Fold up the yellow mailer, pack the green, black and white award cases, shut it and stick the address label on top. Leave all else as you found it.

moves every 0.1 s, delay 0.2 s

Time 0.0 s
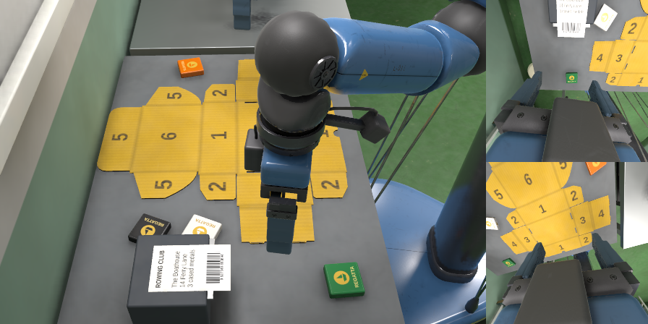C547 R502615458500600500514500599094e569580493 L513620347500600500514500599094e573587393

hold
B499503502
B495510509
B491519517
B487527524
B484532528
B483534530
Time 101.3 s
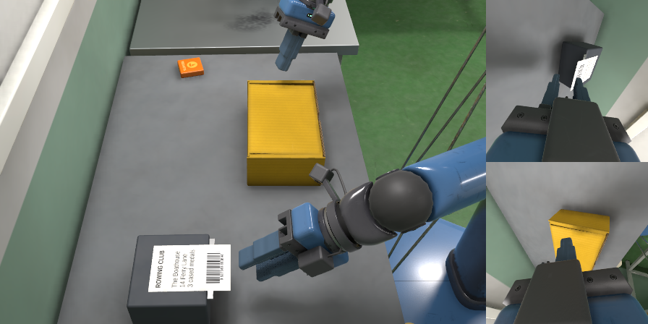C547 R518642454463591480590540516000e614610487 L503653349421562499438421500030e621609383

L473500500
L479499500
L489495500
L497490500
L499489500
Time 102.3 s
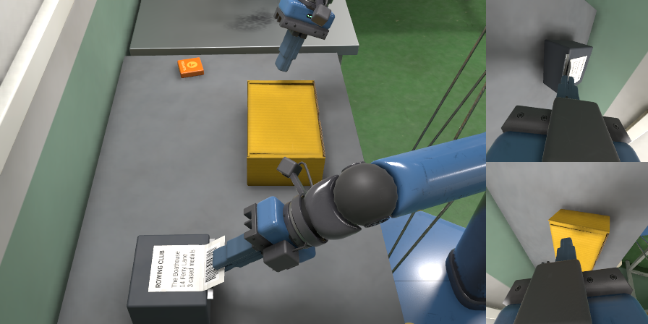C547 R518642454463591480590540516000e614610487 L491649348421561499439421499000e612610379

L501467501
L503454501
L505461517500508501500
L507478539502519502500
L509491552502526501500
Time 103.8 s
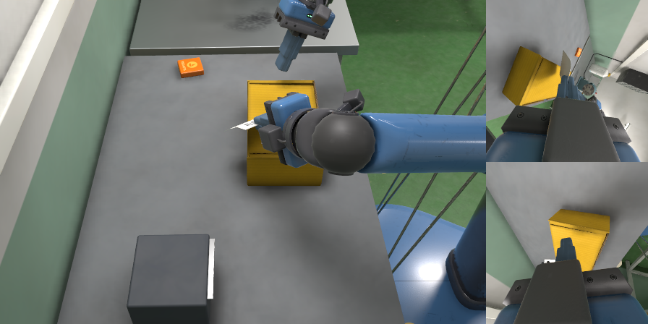C547 R518642454463591480590540516000e614610487 L509633407466551579477414546000e608610377

L519503535509524505500
L512501522506515504500
L505500508
L502500501501502500500
hold
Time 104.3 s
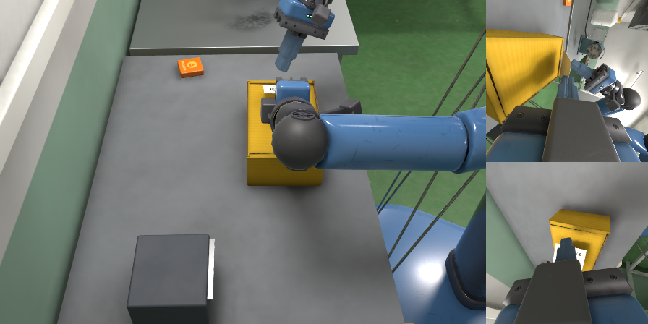C547 R518642454463591480590540516000e614610487 L519634426499538593504407538000e599610376

hold
R501500495 L499508499498500500500
R504500489 L499519497496500500500
R507504480 L500525495494499500500
R509508472 L500525492492499500500
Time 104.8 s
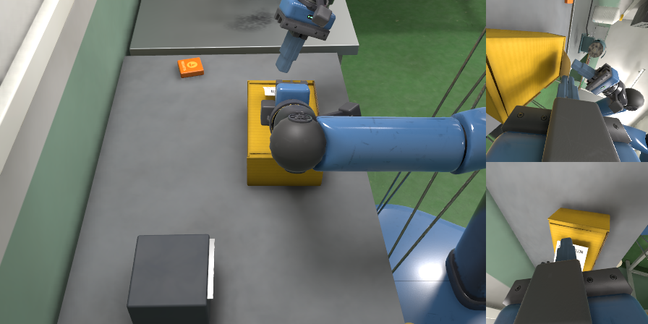C547 R519642452463591480590540516000e614610487 L519637425500539592504408539000e598610376

R509514472 L501523491491500500500
R508520478 L500520492490500500512
R505521488 L500513495492500500500
R502518496
R500511500
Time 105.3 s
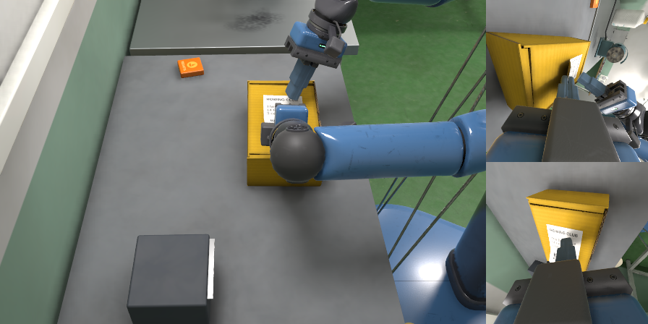C547 R523650439463591480590540516000e614610489 L519649421500553585503415553000e598610376

R500506500 L500499500
L500499499499500500500
hold
L499499491
L498498479
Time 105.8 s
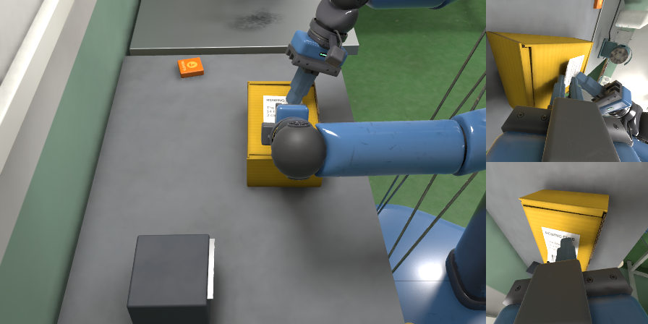C547 R523652439462590480590541516000e614610489 L519649421499555583504417555012e598610376

R500501500 L493497489
R500494500 L487497513
R486493500 L488502520
R468496501 L495508510
R471503501 L500508501
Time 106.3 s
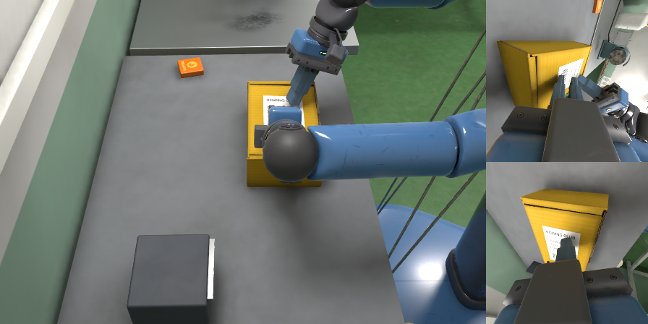C547 R522651439463591480590540516000e614610489 L515648420500555584504417555012e596610376

R487509500
R498508500 L501501500
L502496500
R500501500 L511495500
R500495499 L523497500500500500500
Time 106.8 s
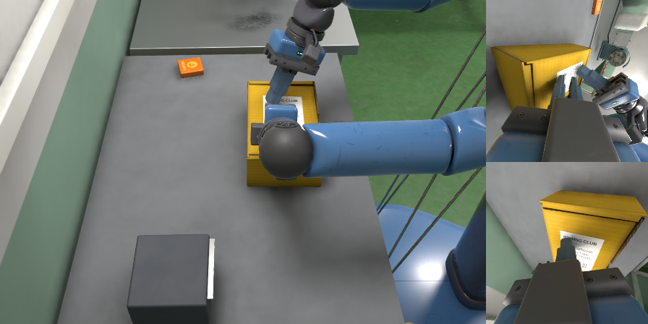C547 R513652439463590480590541516000e606610485 L515649421499555584504416555012e594609376

R508494488 L522504499
R519498472 L511509499
R518504475 L502508500
R508509490
R501509499 L501501500
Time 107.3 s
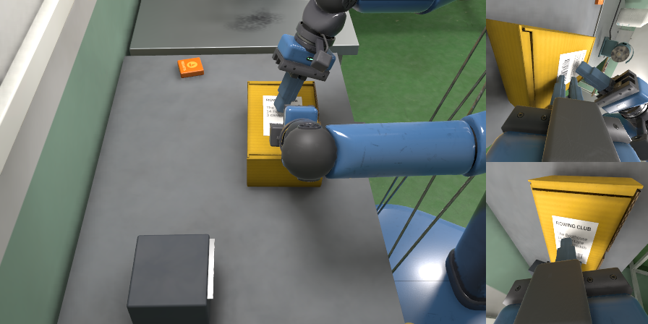C547 R518651431463591480590540517000e607610485 L522650421499555584504416555011e602610377

L501495500499500499539
R499501501 L503485490500495499500
R499494501 L505474476500487500500
R501483509 L509472468500481500500
R504471521500500500540 L512475467500479500500
